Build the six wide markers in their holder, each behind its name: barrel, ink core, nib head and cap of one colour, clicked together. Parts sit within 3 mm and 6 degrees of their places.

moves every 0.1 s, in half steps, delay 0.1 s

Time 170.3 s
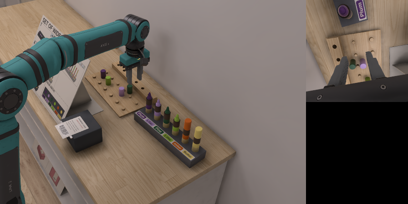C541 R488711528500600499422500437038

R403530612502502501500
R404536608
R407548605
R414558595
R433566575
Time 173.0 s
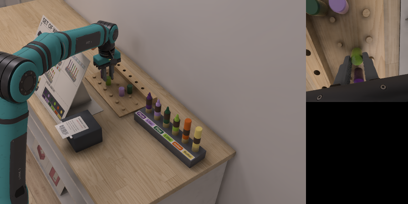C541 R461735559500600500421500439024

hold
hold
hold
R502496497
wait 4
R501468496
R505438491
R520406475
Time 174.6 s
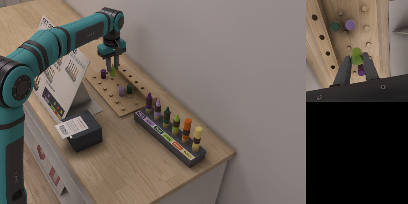C541 R471714549500600500421500439024

R588450396500500500500
R589456395
R590462393
R590464393
R590464393
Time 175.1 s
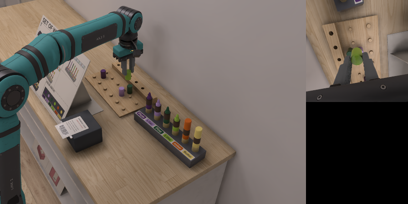C541 R489705528500600501421500439024

R590464393
R592462391
R592462391
R592464391498502499500
R590466393
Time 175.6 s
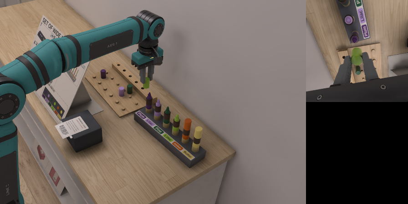C541 R507698507500600501421500439024

R591472391
R591478394
R590492395
R584506403
R563528424
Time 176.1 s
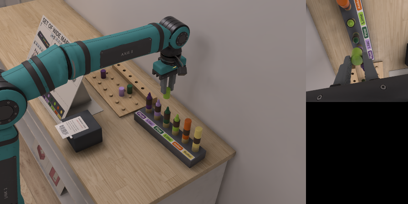C541 R526694486500600500421500439024

R542540449
R519534475
hold
R500504497
hold
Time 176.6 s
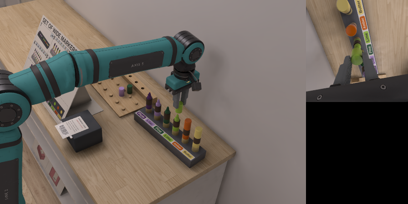C541 R533699477500600500421500439024

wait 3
R497498500
hold
hold
R494512501
R494526501
R494536501
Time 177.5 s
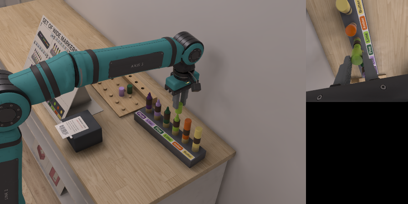C541 R532701477500600500421500439024

R497534500
R497530500
R497526500
R498524499
R498522499
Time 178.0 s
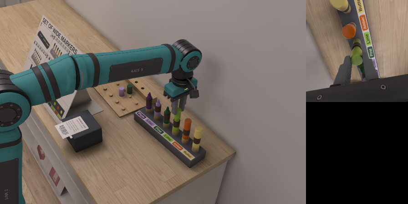C541 R532708478500600500421500439024

R498522499
R498522499
R498520499
R498526499
R500526500
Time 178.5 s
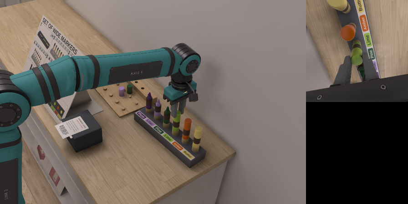C541 R532710477501600500421501439024

hold
hold
hold
hold
hold
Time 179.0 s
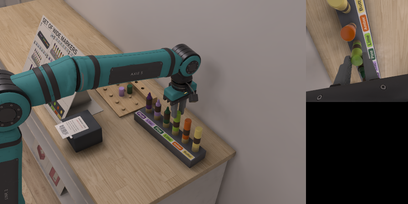C541 R532711478501600500420500439024

R497508500
R497498500500500500514
R497496500
hold
hold
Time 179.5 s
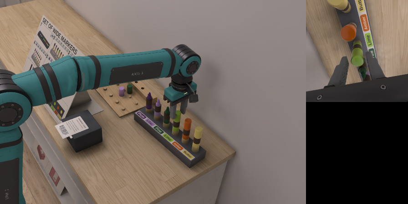C541 R532711478500600500420500439038

hold
hold
R498496499
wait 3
R498468499
R497438500
R489414511500498500500
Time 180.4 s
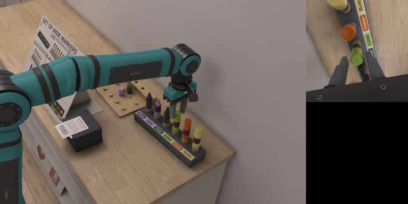C541 R532709478500600500420500439038

R477414530500496500500
R457440560500488500500
R440468587500480500500
R425500607500470500500
R421520614500462500500
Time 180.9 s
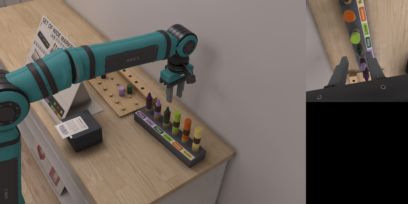C541 R526696487500600500425500434038

R418534615501456501500
R419542615501454501500
R420544613501452502500
R419544613501452502500
R421544613501452502500
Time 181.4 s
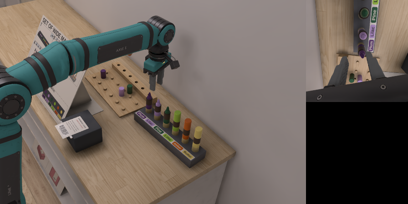C541 R510704511500600500448500414038

R419546614501454502500
R420548613500456500500
R423554610500462500500
R428566603502470499500
R435576591502478501500
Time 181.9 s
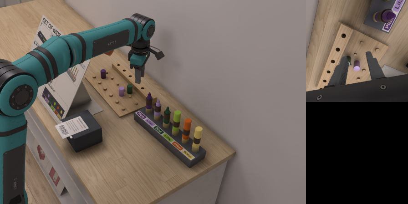C541 R494714534501600499477499403038

R451580568
R469572542
R485550519
R493526505
hold
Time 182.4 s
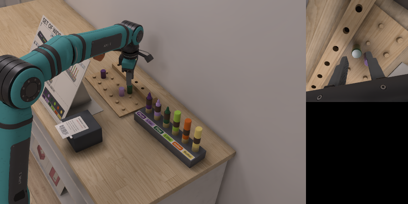C541 R486728545500600500484500401038

hold
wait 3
R501496496
hold
R501496496
hold
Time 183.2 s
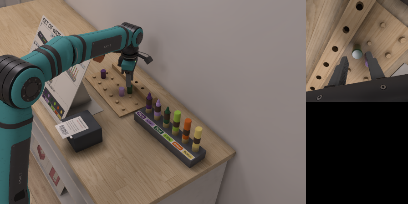C541 R486729545500600500484500401038

hold
R500512498
R502526498
R502536498
R501532496
R499520496
